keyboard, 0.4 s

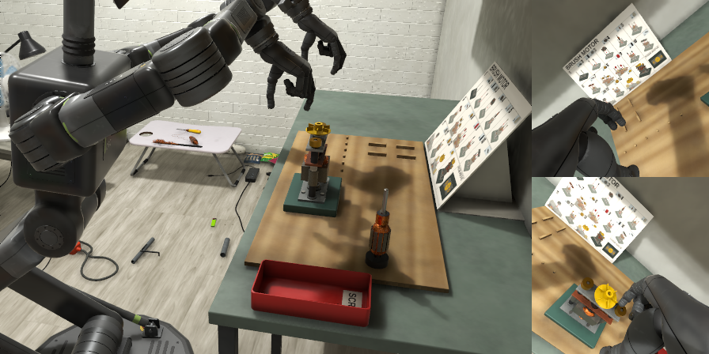R 62 355 1081, 0 100 0, 99 0 -12, 44, tips 15 3 125, 15 81 126, 6 44 75, -10 40 66, -22 39 60. L 151 348 1368, 0 100 0, -97 0 22, 60, tips 15 -9 124, 24 -82 126, 6 -86 125, -10 -40 67, -21 -39 59. Base. Camera 601, 1 44 90, 100 -2 0

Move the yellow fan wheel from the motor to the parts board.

R> d52 f21 w6 e5 x20 thumb 0 15 0 index 0 -6 0 L> x20 thumb 0 -5 0 index 0 6 0 middle 1 7 0
